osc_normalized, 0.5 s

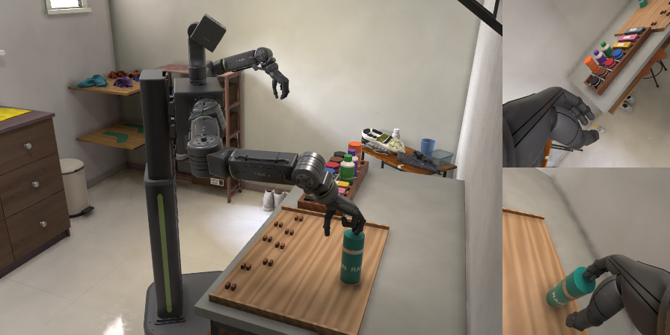R 366 -692 163, 0 0 -100, 100 0 0, 60, tips 12 3 105, 20 76 105, 5 76 105, -8 34 54, -18 33 49. L 429 331 273, 0 0 -100, -71 71 0, 15, tips 13 -25 105, 20 -53 105, 5 -54 105, -9 -34 55, -18 -33 50. Base. Camera -16 -1639 734, 15 92 -37, 99 -16 0

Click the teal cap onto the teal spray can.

[-0.007, 0.011, -0.082, -0.003, -0.002, 0.000, -0.51, 0.000, 0.000, 0.000, 0.000, 0.000, 0.000, 0.000, 0.000, 0.000, 0.000, 0.002, 0.006, 0.000, 0.000, 0.000, -0.009, 0.014, 0.000, 0.000, 0.000, 0.000, 0.62, 0.000, 0.000, 0.000, 0.000, 0.000, 0.000, 0.000, 0.000, 0.000, 0.000, 0.000, 0.000, 0.000, 0.000, 0.000, 0.000, 0.000, 0.000]
